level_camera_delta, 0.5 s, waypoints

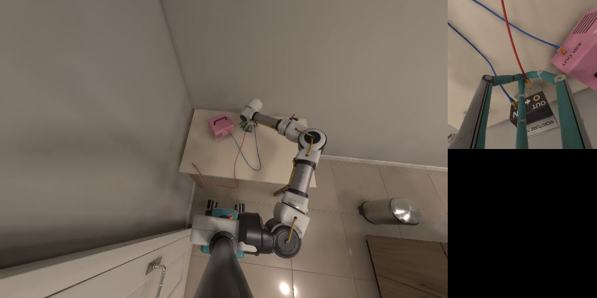R 167 954 608, 0 100 8, -43 -8 90, 2, tips 0 -1 197, 11 9 199, -6 1 199. Camera 1075, 0 90 43, 100 0 0

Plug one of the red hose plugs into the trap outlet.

R510502522497501500512t500513495i480485491m522490490
